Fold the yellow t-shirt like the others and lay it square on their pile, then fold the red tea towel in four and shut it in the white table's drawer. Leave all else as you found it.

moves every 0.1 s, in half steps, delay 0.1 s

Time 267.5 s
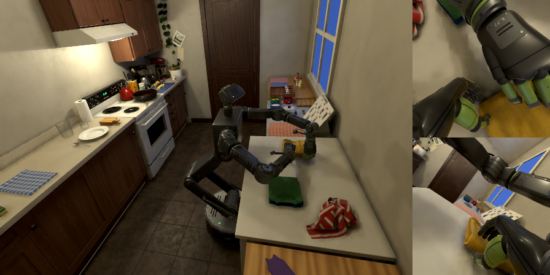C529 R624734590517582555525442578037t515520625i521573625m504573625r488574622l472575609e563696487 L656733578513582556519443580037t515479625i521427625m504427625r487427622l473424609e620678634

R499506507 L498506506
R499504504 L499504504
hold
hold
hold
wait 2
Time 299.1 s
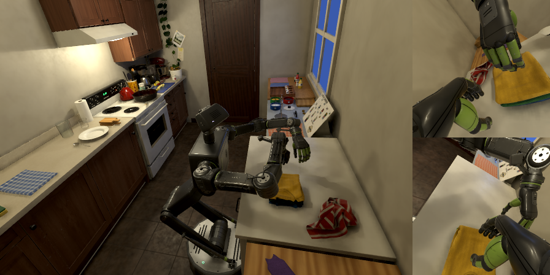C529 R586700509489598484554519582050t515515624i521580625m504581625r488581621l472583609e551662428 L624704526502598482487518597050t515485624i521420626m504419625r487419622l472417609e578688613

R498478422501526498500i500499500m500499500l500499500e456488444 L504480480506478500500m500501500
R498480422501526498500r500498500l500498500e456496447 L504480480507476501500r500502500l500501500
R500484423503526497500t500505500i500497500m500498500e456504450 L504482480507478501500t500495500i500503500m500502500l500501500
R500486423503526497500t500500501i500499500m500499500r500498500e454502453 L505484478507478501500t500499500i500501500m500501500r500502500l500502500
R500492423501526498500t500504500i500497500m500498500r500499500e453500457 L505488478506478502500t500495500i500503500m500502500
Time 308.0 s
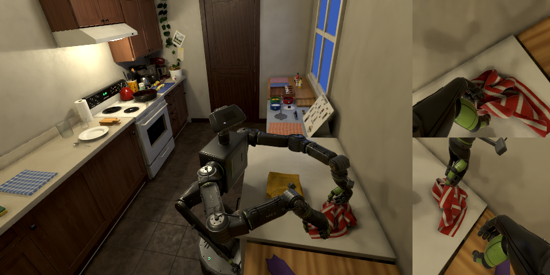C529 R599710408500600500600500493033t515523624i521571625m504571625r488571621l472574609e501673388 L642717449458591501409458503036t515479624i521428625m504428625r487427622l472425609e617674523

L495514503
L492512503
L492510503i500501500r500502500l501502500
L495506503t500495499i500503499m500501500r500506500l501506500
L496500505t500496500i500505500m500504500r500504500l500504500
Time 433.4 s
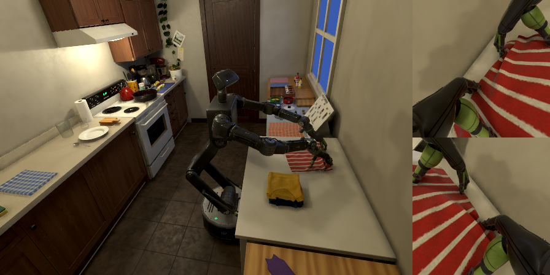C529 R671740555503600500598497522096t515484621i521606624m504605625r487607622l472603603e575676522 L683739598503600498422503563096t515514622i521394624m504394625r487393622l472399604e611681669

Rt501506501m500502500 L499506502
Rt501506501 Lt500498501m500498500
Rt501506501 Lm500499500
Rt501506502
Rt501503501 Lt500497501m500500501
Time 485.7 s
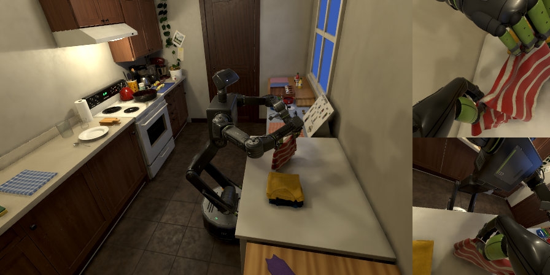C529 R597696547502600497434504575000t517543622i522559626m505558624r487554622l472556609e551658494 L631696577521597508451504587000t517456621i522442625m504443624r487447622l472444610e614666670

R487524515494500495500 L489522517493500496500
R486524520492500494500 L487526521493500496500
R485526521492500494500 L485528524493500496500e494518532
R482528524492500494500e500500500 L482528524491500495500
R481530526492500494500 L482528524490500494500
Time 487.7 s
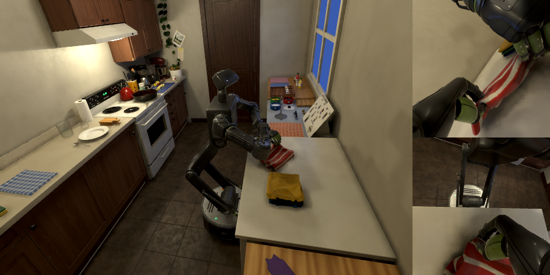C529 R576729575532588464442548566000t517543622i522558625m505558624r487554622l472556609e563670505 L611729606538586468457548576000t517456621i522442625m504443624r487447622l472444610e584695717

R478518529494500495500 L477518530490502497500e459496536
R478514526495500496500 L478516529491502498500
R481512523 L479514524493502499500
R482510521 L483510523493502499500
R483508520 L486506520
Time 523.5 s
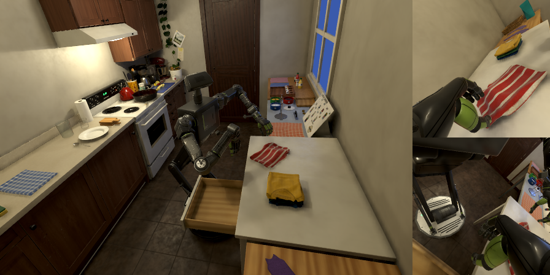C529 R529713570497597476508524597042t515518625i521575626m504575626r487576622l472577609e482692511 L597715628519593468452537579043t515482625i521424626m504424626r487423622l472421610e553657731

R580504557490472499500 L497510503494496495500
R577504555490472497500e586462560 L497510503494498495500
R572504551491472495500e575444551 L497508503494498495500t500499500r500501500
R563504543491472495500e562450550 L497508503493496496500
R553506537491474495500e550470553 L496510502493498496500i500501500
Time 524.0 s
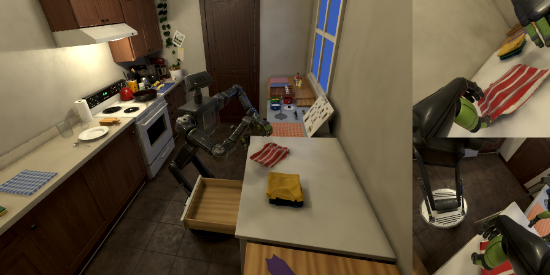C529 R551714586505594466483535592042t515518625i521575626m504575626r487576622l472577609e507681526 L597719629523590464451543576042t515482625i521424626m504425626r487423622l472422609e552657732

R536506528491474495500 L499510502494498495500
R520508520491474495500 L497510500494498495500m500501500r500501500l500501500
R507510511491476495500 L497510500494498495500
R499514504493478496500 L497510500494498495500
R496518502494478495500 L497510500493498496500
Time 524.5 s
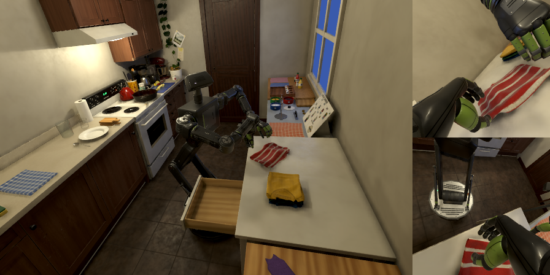C529 R561717593518590460463544582042t515518625i521575626m504575626r487576622l472577609e516676537 L597722630528587459452549572041t515481625i521425626m504425626r487425622l472423609e553658732

R495522503494478495500e505490504 L497512500493500496500t500499500
R495526503494480495500e507478501 L497512500494500495500
R497522500494482495500e507478501 L497510500494500495500
R496514499e504488501
hold
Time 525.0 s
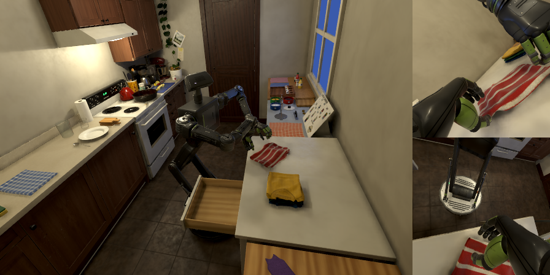C529 R561723593529586459450551570042t515518625i521575626m504575626r487576622l472577609e517673537 L597726630531583454453556569040t515481625i521425626m505426626r487425622l472423609e555659730

R498498499500500500500
hold
hold
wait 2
R494496500 L496498499
R493496499 L496496499
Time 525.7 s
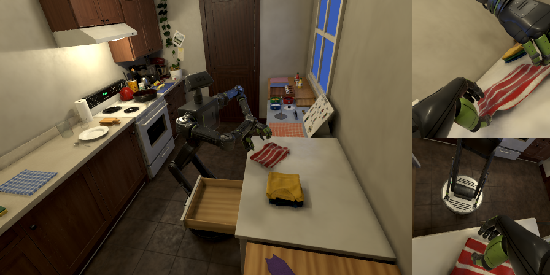C529 R561724593530586459449551569042t515518625i521575626m504575626r487576622l472577609e518672537 L597726630531583454453556569040t515481625i521425626m505426626r487425622l472423609e555659730

L496496499
hold
hold
R499510502500496500500t500501500 L501506496497496497500
R499520502500492500500i500499500m500499500r500499500 L502512494492492494500
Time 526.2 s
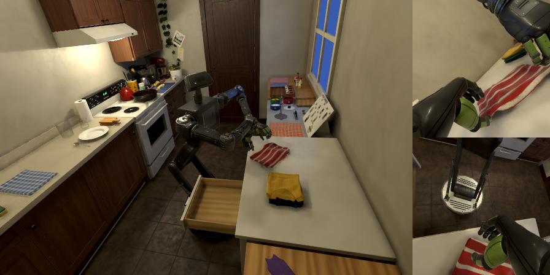C529 R561724593530586459449551569042t515518625i521575626m504575626r487576622l472577609e517672537 L597726630532583453453556568040t515481625i521425626m505426626r487425622l472423609e555659730

R499524502500490500500 L504514493491492492500
R499522502500490500500t500502500l500499500 L504512493491492492500
R500520503501492498500t500501500m500499500 L504512493492492494500
R502518501501492498500t500502500i500499500r500499500 L502510494494494495500
R500516500500492500500t500501500l500499500 L504510493495494496500
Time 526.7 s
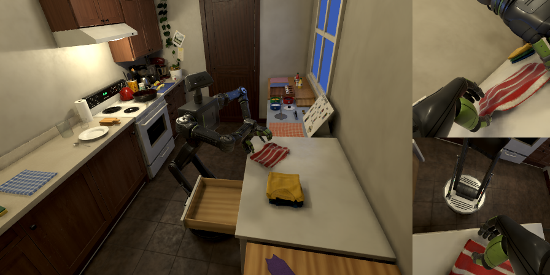C529 R562730594534586462443551565039t515520625i521574626m504574625r487575622l472576609e517675538 L599730628540577450452564560040t515481625i521425626m505426626r487425622l472423609e561661725

R498514499500494500500t500502500i500499500 L504508493495494496500
R500512497500496500500t500501500m500499500 L504508493495496496500
R500510497500496500500r500499500l500499500 L504508493495496496500
R500510497 L502506494497496497500
R500508497502498501500i500499500m500499500 L504504493498496499500
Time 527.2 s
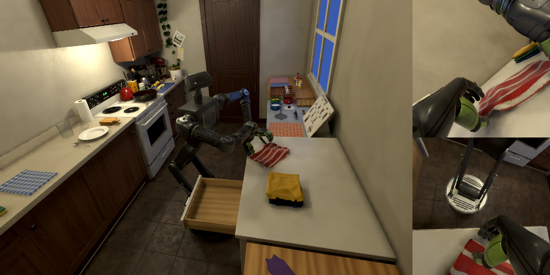C529 R562734594536586463440551561036t515521625i521573626m504573625r487573622l472575609e517677539 L601733626545573448452568555040t515481625i521425626m505426626r487425622l472423609e565664721

R501506496502496501500 L504504493498496499500
R501506496 L501504493
hold
L498498499
L498496499
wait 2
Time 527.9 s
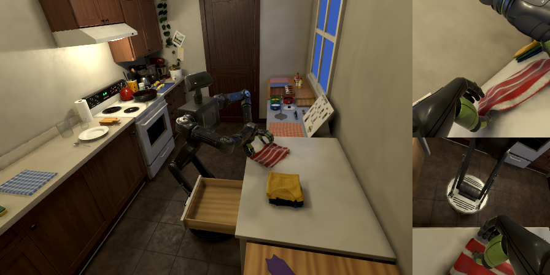C529 R563736593535586465438550561035t515521625i521571625m504572625r487573622l472575609e517678539 L602734625546572449451569553040t515481625i521425626m505426626r487425622l472423609e567666718

L502498494
L506498490
R498498499 L508498488
L508498488
R498498499 L508498488
L508498488
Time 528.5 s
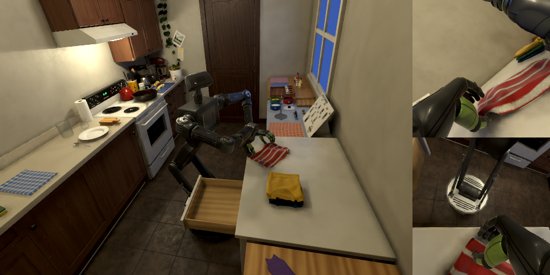C529 R563736593535586464438550561035t515521625i521572626m504572625r487573622l472575609e517678539 L604735622546572448451569553040t515481625i521425626m505426626r487425622l472423609e569666716

R498498499 L508498488
Rt500501500i500499500r500498500l500498500 L506496490t500498500i500501500m500501500r500505500l500505500
R498500499t500506499i500497500m500498500 L502498494t500494499i500503500m500502500r500507500l500507500
Rt501511498i500494499m500497499r500496500l500496500 L498498499t500496500i500505500m499504500r500504500l500503500
R498500499t501517496i500491498m500495499 L496498502t500493498i500504499m500503499r500504499l501504500
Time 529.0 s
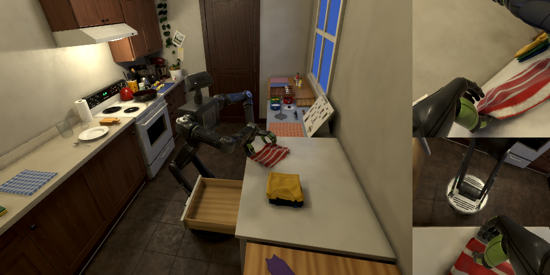C529 R563736593536586464438550561033t515523625i521571626m504572625r487572622l472574609e517678539 L606735620546572448451569553037t515479625i521426626m505426626r487429622l472427610e570667714

R498500499m500495499r500496500l501496500 L495498503t500498500i500504500m500505500r500501500l501501500
R497502497t501512496i500493498m501495499 L495500503t500495499i500503499m500502499r500504500l500505500
Rt499492502i500503501m500501500r500497500l500497500 Lt500499500i500503500m500504500r500502500l500502500
R500500497t499496502i500501501m500500501l500498500 L496498502t500497500m500501500r500504500l500504500
R500500497t499491504i500505502m500501501r500495500l500495500 L496498502t500492498i500504499m500502499
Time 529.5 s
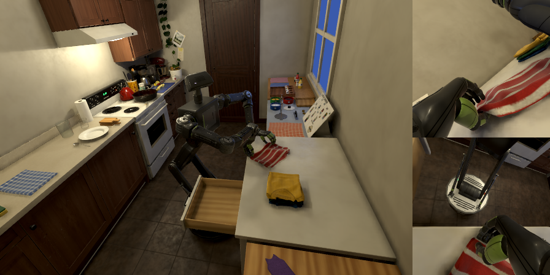C529 R564737593536586464438550561008t516540620i521561623m504565624r487567622l473569609e516678539 L606735620546572449451569553025t515473624i521432625m504432625r487434622l472432610e570667715

R498500499t500504499i500498499m500498500 L493498502t499498500i500503500m500504500
R498502499t501509498i500495499m500497500r500496500l500496500 Lt500498500i500501500m500501500r500502500l500502500
R500502497t502516495i500491498m500495499l500498500 L496498502t500501502i500501501m500503501r500502500
R500502497t501511497i500494499m500497500r500498500 L496500502t500499501i500503500m500504500r500504500l500504500
Rt501512496i499493498m500496499r500498500l500498500 L496500502t500498500i500503500
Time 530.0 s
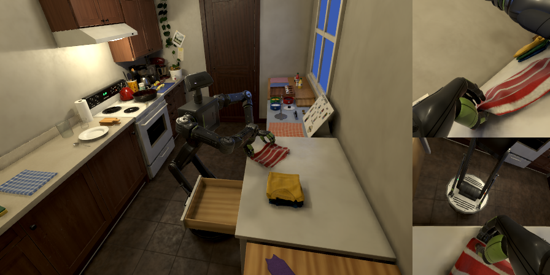C529 R564738592535587465438550561005t516541621i521559624m504563624r487562622l472563609e516679539 L605735621546572449451569553019t515469624i521435625m504435625r487437622l472435610e570667715

R497502497i499492498m500496499r500497500l500497500 L496498502t500497500i500504500m500504500
Rt501511496l500497500 Lt500495499i500501500m500500499r500503500l500503500
R500500497500500500500t501510496r500497500l500497500 Lt500498500i500502500m500501500r500500499l500500499
R500500497t501509497m500497500 Lt500494498i500502499m500502499r500504500l500504500
Rt501507497i500493498r500498500l500498500 Lt500501501i500501501m500501501r500499500l500499500
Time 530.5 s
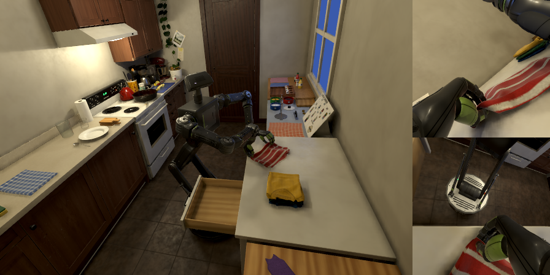C529 R564738592535587465438550561001t516544621i521559624m504560624r487558622l472560609e516679539 L605735622546572449451569553011t515465624i521439625m504439624r487441622l472439609e569667715

Rt500505498i500494498m500498500 Lt500496499i500502500m500499500r500502500l500502500
Rt500504499i500494499r500498500l500498500 Lt500503501i500499501m500500501r500499500l500499500
Rt500503500i500496499 Li500500499r500498500l500498500
Rt500501500i500497499 Li500499500
Rt499500500i500498499
Rt500499501i500498500m500500501r500499500l500499500
Rt500498501i500499501
Rt500498501
Rt500499500i500499500r500498500l501499500
Rl501498500
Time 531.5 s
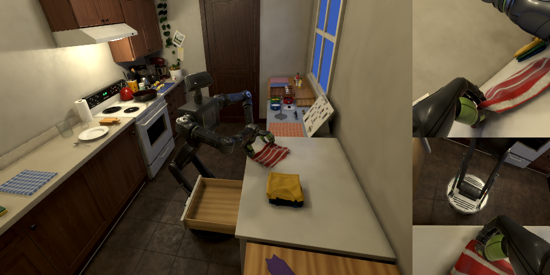C529 R564738592535587465438550561004t516539624i521557625m504558625r487554622l472556609e516679539 L605735621546572449451569553010t515466624i521440625m504441625r487440622l472438609e569667715

Rr500499500l500499500
R497496500502500501500t500498500i500502500m500501500r500503500l500503500
R497494500t500493500i500506500m500505500r500508500l499509500
R498494499502500501500t500492500i500507500m500506500r501508499l500511500
R498494499503500503500t500491500i500507500m500507500r501508500l499510500
R497492500r500507500l501506500
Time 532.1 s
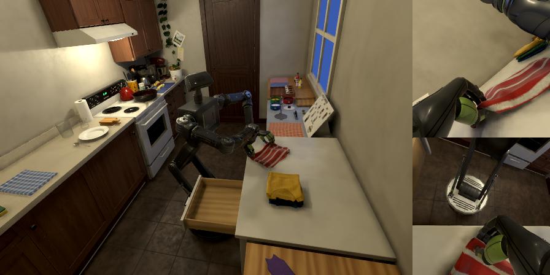C529 R564738592534588466437548561015t515532624i521562625m504563625r488560621l472564609e516679539 L605735621546572449451569553010t515466624i521440625m504441625r487440622l472438609e569667715

R498494499506500505500
R501498496514500512500l501501500
R502502494520500517500
R502502494523500519500
R501500496522500521500e504502511
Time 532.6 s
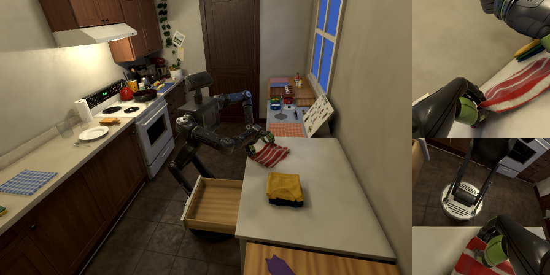C529 R565738591524594476433534566023t515528624i521565625m504566625r487566621l473568609e516680539 L605735621546572449451569553010t515466624i521440625m504441625r487440622l472438609e569667715

R503502497520500520500e508492512
R504502495517500514500
R501500496509500508500
hold
Rt500500501
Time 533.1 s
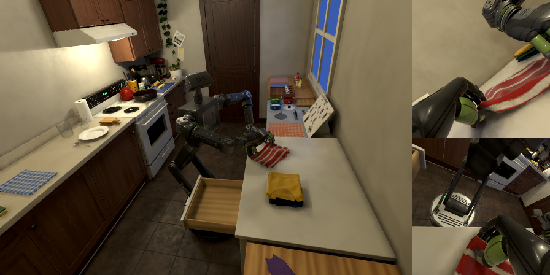C529 R565739591511599490429515569023t515528624i521565625m504566625r487566621l473568609e517680541 L605735621546572449451569553010t515466624i521440625m504441625r487440622l472438609e569667716

Rt500501501i500499501m500498501r500499500l500499500
Rt500503500i500499500m500499500r500495500l500495500
R497500500t500510497i500495499m500497499r500494500l500494500
R497500500t501514496i500493498m500495498r500494500l500494500
R496498502t501511497m500496499
Rt501508498i500495499
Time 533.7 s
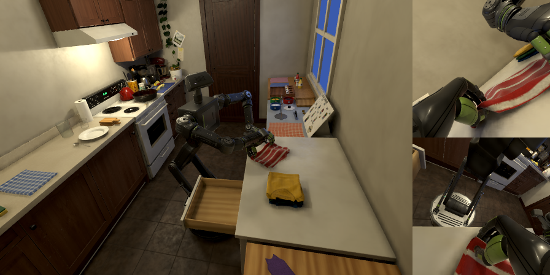C529 R565739591511599489429515569011t516536622i521561624m504563624r487561622l473562609e517681541 L605735621546572449451569553010t515466624i521440625m504441625r487440622l472438609e569667716

Rt500507498i500496499m500498500r500498500l500499500
R496498502t500507498i500495499m500497500l500498500
Rr500498500
R494498500t500505499r500498500l500498500
Rt500504499m500498500r500497500l500498500
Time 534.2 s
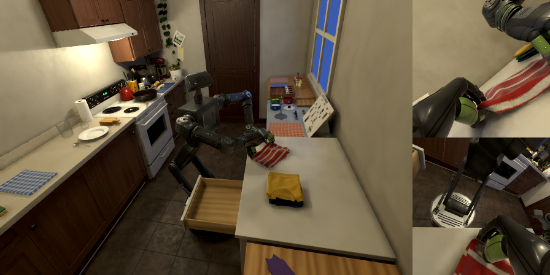C529 R565739592511599489429515569002t516542621i521558624m504559624r487558622l472559609e517681541 L605735621546572449451569553010t515466624i521440625m504441625r487440622l472438609e569667716

Rt500503499l500498500
R497498500i499496499
Rt500501500i500497500l500499500
Rt500501500i500498500r500499500
R497498500t500500501l500499500
Rt500499501r500498500
Rt499498501i500499500l500499500
Rl500499500
hold
R498496499t500497500i500501500m500501500r500503500l500502500
Rt500493501i500506501m500505501r500508500l501507500
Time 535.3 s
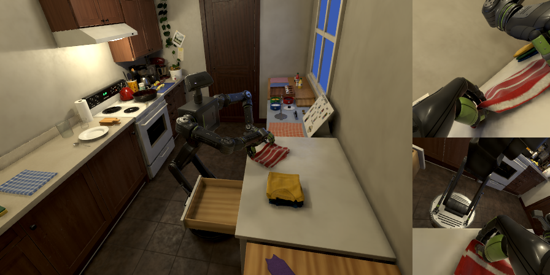C529 R564739592511599489429515569004t515538624i521557625m504557624r487553622l472555609e517681541 L605735621546572449451569553010t515466624i521440625m504441625r487440622l472438609e569667716

R498494499t500492501i500508501m500507501r500511500l500508500
R500494497t500491501i500509501m500508501l500508500
R500494497i500505500r500507500l500508500
Rr500504500l500506500
R500498497505500504500
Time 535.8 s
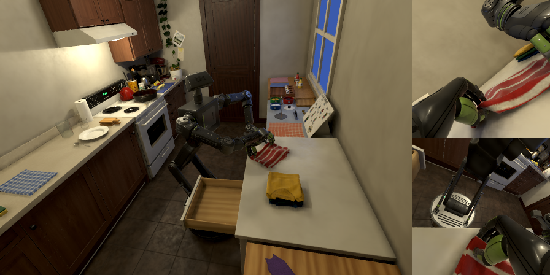C529 R565738591511599489429515569022t515528625i521566626m504566626r487565622l472565609e517680541 L605735621546572449451569553010t515466624i521440625m504441625r487440622l472438609e569667716

R500500497509500508500
R498502496511500509500
R498504496511500509500e510498513
R501504496509500511500
R501502496508500509500
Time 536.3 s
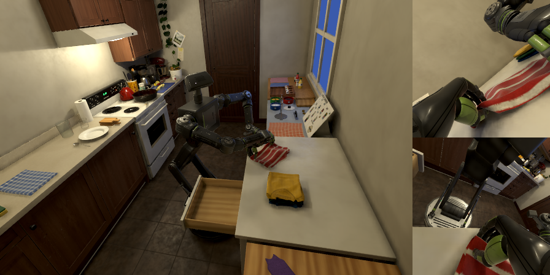C529 R565739591504600497429505570024t515527625i521566626m504567626r487567622l472569609e518681543 L605735621546572449451569553010t515466624i521440625m504441625r487440622l472438609e569667716

R498504499e507494511
Re503490503
hold
Rt499499500
Rt499500500i500499500m500499500r500499500l500499500
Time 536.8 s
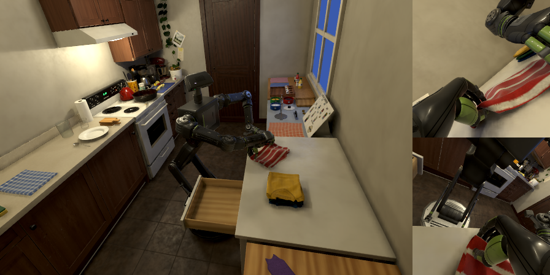C529 R565739591500600500428500570023t516528624i521566626m504566626r487566622l472568609e519679545 L605735621546572449451569553010t515466624i521440625m504441625r487440622l472438609e569667715

hold
Rt499501500i500498500m500498500r500498500l500498500
Rt500504499i500497499r500493500l500493500
R494504500t500508498i500495499m500497499
Rt501513497i499493498m500496499
R494504500t501514496i499493498m500496498
Rt501512497r500499500
R494502500t500509497i500494498m500497499r500498500l500498500
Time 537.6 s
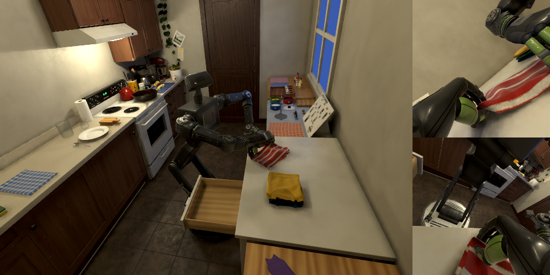C529 R565739591500600500428500570008t516537622i520560624m504562625r487560622l472561609e519679545 L605735621546572449451569553010t515466624i521440625m504441625r487440622l472438609e569667715

hold
R494500500t501508497i500494498r500498500
Ri500493498m500497499l501499500
Rt501510496i500492498
R494500500r500499500l500499500
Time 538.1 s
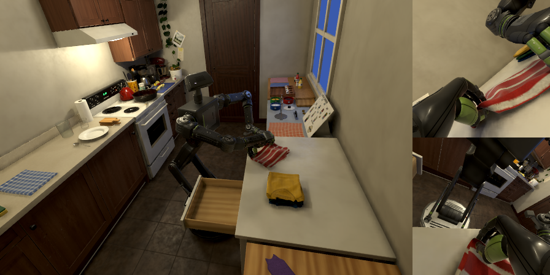C529 R565739592500600500428500570002t516542621i521558624m504559624r487558622l472559609e519680545 L605735621546572449451569553010t515466624i521440625m504441625r487440622l472438609e569667715

Rt501509497m501497500r500498500l500499500
Rt500508498l500498500
Rt500507498i499494498
Rt500505499i500494499r500498500l500498500
Rt500504499i500495499 Lt500498500i500502500m500503500r500503500l500503500
Rt501510496i500491497m500496498 Lt500495500i500505500m500505500r500505500l500506500
Rt501515494i499489496m500495498r500498499l500499500 Lm500505500r500505500
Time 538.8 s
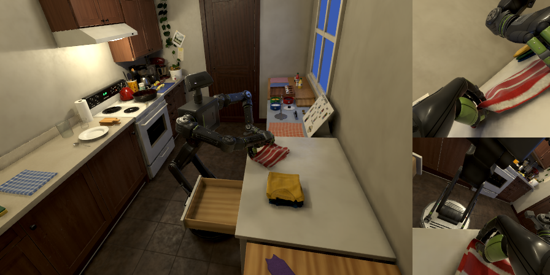C529 R564739592500600500428500570001t516541622i521557625m505558625r487555622l472557609e519680544 L605735621546572449451569553010t515466624i521440625m504441625r487440622l472438609e569667715

Lt500496500i500505500m500506500r500506500l500506500
Lt500496500i500505500m500506500r500506500l500506500
Rt501515494m500495498l500499500 Lt500495500i500505500m500506500r500506500l500506500
R498502499 Lt500494500i500506499m500506499r500506500l501505500
Rr501498500 Lt500496499i500507498
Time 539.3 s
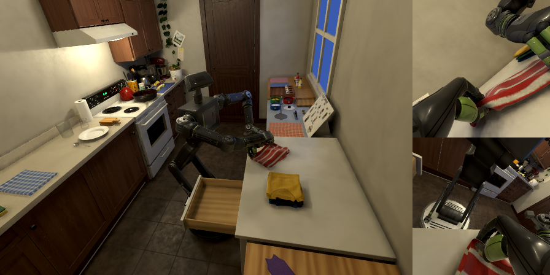C529 R564739592500600500428500570001t516542622i521557625m504558624r487554621l472555609e519680544 L605735621546572449451569553001t515463625i521446626m504448627r487449622l472448610e569667715

Ri500488496 Lt500489497i499507498
Lt501480493i499511496m501507496
Rt501515494m500494498r500499500 Lt502471488i498515494m501509495
R497496497497502497500l500499500 L498494499502500501500
R497490497495502493500r500499500 L498488499505500504500
R498484499492502491500t501516493i498487495r500498500 L497482500507500504500
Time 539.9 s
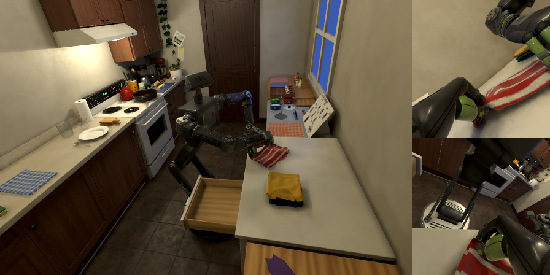C529 R564739592500600499429501570000t517542622i522557625m504557625r488553622l472555609e519679544 L605735621546573449451569554000t515462626i522448626m504449627r487453622l473451610e569667716

R497482500492502491500 L497482500506502505500
R498480499491504492500 L497482500508502506500
R498480499491504492500 L497482500508502506500
R498482499491502492500 L497482500506500505500
R498482499492502494500m501494498 L497484500506500505500
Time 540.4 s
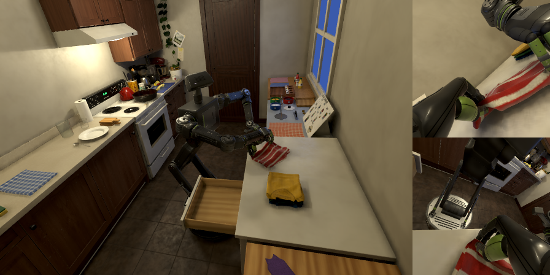C529 R565735591508599492431512572000t516542622i521557625m504557625r488551622l472554609e518676540 L605731622541578453448562558000t515462626i522448626m504449627r487453622l473451610e567663719

R498486499495502493500 L498488499505502504500
Rl500499500
R497498500500500500500t501517493
hold
hold
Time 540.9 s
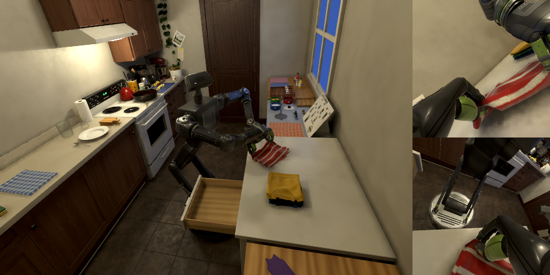C529 R565732591512598487433517572000t516542622i521557625m505556625r488551622l472553609e518674539 L605730622539581455447559561000t515462626i522448626m504449627r487453622l473451610e566662720

Rm500494497
R498496499 L498494499502500501500
R502482494500502500500 L505484494507502504500
R508464491500506500500 L515470489512504508500
R511456491500510500500 L517464486514506512500
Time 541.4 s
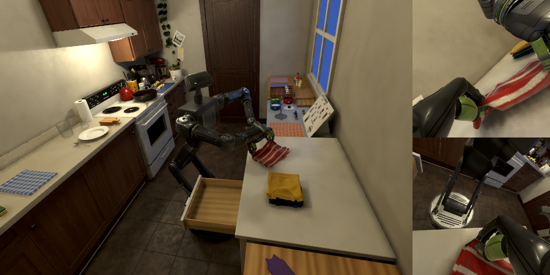C529 R566730590511599487433517572000t516542623i521557625m504556625r488551622l472553609e518674539 L606728621536583458446556563000t515462626i522448626m504449627r487453622l473451610e566661721

R509456489500510500500e504472495 L517462483514508512500
R506458490500510500500 L516462485512508510500
R505458491500510500500 L514462483513508509500
R501460493500510500500 L510464482515508510500e513476485
R499460492501510498500 L507464482515510510500e513476482
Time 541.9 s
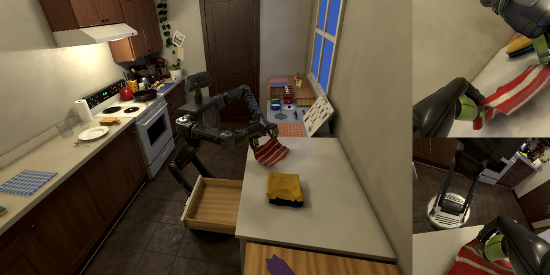C529 R569719588510599486440517579000t516542623i521557625m504556625r488551622l472553609e518667537 L611718617525591466446542573000t515462626i522448626m504449627r487453622l473451610e567655719

R498462490500510500500 L503464481513510509500e515468479
R497462492500512500500 L500464482512510508500e514466480
R495462493500512500500 L497464482513510509500e515468476
R492462494500512500500 L494464479515510507500e515468476
R488460492502512501500 L492462475515512505500e517472470
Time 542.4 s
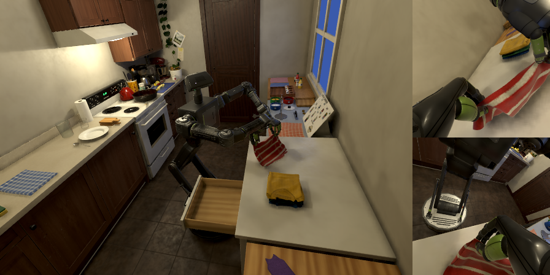C529 R569709586509599485449517584000t516542623i521557625m504556625r488551622l472553609e517663534 L611709612515596476450528582000t515462626i522448626m504449627r487453622l473451610e571648714

R485462493504512501500 L492464472516512503500e517476470
R481462494504512501500 L492462472517512501500e519480466
R480464496506514502500 L491462471516512500500e518482463
R480466496506514502500 L489464470514514499500e517482465
R478468495506514502500 L489466470514514499500e517476459
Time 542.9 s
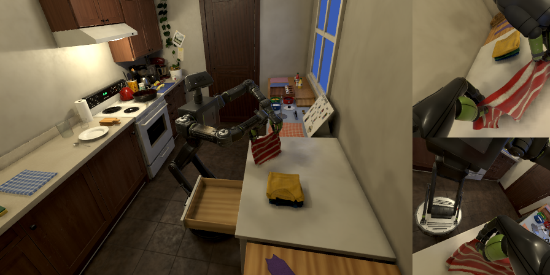C529 R565700584505599488460513591000t516542623i521557625m504556625r488551622l472553609e514659528 L610700605511599489460515590000t515462626i522448626m504449627r487453622l473451610e576641706

R477470496506512502500 L491470471513512498500
R477472496506512502500 L489470472510512498500
R477474496504512501500 L490474475508512497500
R479476497504512501500 L488476477507512498500
R477478499504512501500 L485478477507512498500
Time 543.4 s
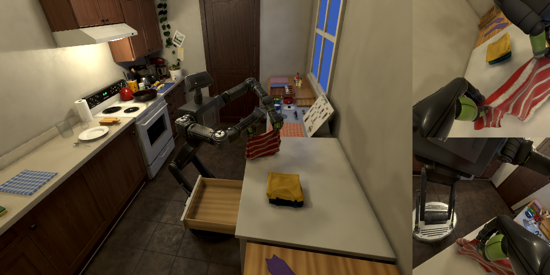C529 R559692583503600493471508595000t516542622i521557625m504556625r488551622l472553609e509657522 L608693598512599498471506596000t515462626i522448626m504449627r487453622l473451610e579635697

R476480498504512501500 L483478480505510497500
R474480499504510501500 L480480480505510497500
R474480499504510501500 L477480481505512497500
R473482501504512501500 L476482482504512495500
R473484501504512501500 L475484484503510497500
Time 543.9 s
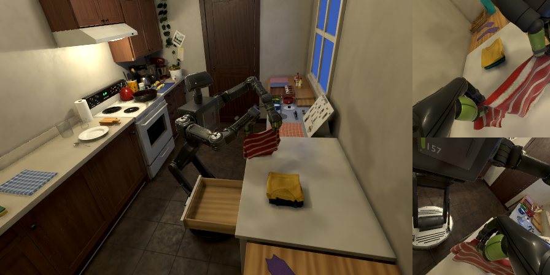C529 R553687583501600496481504598000t516542622i521557625m504556625r488551622l472553609e504657517 L603687593515599501481501598000t515462626i522448626m504449627r487453622l473451610e580631691

R470486501504510501500 L472484484503510497500e500484482
R472488502504508501500 L473486485501510498500
R480492502504506501500 L481492489501506498500t502472488
hold
hold
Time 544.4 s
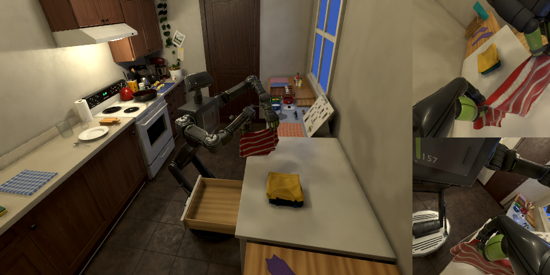C529 R547685584500600500489500599000t516542622i521557625m504556625r488551622l472553609e499657512 L598685589517598502489500599000t515462626i522448626m504449627r487453622l473451610e580628687

hold
R497498500
hold
hold
hold
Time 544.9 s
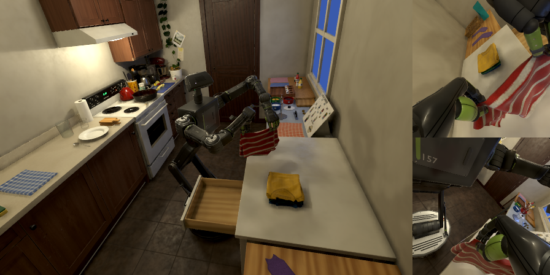C529 R548685584500600500489500599000t516542622i521557625m504556625r488551622l472553609e499657512 L598685590517599502489500599000t515462626i522448626m504449627r487453622l473451610e580628687

hold
hold
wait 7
R489492507500508500500 L490492494500510500500
R480488514500516500500 L482486487500518500500
R477486517500520500500e486484488 L479484482500520500500
